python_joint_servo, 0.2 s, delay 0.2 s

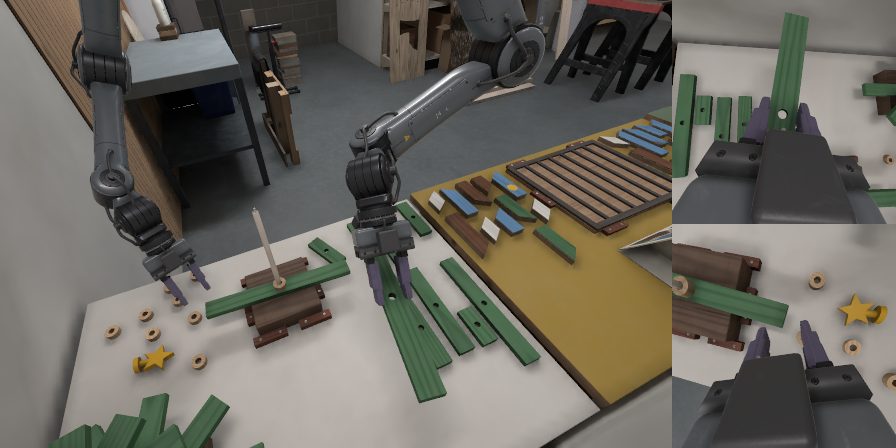R joints 1 32 -43 80 -30 -19 12, 350 -138 102, 25 48 -84, 89 -46 0, 46. L joints -22 36 -45 111 62 -47 31, 312 312 230, 60 35 -72, 51 -86 0, 39. Torso joints 682. Base. Camera 610 333 696, -66 -26 -70, -31 95 -6
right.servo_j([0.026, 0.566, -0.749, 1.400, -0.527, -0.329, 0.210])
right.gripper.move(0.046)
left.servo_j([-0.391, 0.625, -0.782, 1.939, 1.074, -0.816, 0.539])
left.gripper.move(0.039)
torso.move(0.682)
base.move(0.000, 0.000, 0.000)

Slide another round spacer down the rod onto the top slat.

right.servo_j([0.092, 0.505, -0.750, 1.214, -0.510, -0.304, 0.196])
left.servo_j([-0.418, 0.669, -0.901, 2.182, 1.123, -0.776, 0.231])
left.gripper.move(0.001)
